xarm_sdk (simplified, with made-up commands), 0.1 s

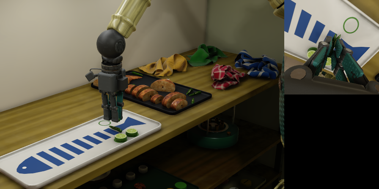R 701 19 65, -1 0 -100, -31 -95 0, 11. Base. Camera 353 1331 656, 18 -92 -36, -98 -19 0
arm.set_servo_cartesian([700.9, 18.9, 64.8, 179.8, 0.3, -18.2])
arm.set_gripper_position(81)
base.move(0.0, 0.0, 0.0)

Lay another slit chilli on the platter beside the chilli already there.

arm.set_servo_cartesian([710.6, 40.1, 55.6, 180.3, 0.4, -27.2])
arm.set_gripper_position(64)
